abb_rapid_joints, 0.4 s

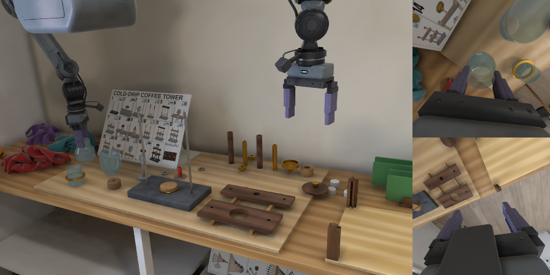R joints -22 107 -11 123 -53 -3 123, 303 -461 346, 0 0 -100, 0 -100 0, 94. L joints 49 81 -118 106 -22 -21 -122, 180 463 129, 1 0 -100, -71 -70 -1, 53. Torso joints 735. Base. Camera -488 -912 611, 66 67 -33, 70 -72 -7
T_ROB_R: MoveAbsJ [-21.9,107.0,-10.8,122.6,-53.5,-3.3,123.2], vmax, fine, tool0;
T_ROB_R: g_MoveTo 94.0;
T_ROB_L: MoveAbsJ [49.4,81.2,-118.2,106.3,-22.3,-21.2,-122.5], vmax, fine, tool0;
T_ROB_L: g_MoveTo 52.8;
Set_torso [735.0];
Set_base [0.0,0.0,0.0];

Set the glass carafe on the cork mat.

T_ROB_R: MoveAbsJ [-21.8,107.0,-10.8,122.6,-53.5,-3.3,123.2], vmax, fine, tool0;
T_ROB_L: MoveAbsJ [60.1,80.6,-112.5,113.8,-41.3,-23.4,-111.7], vmax, fine, tool0;
T_ROB_L: g_MoveTo 42.9;
Set_base [-0.1,0.1,0.0];
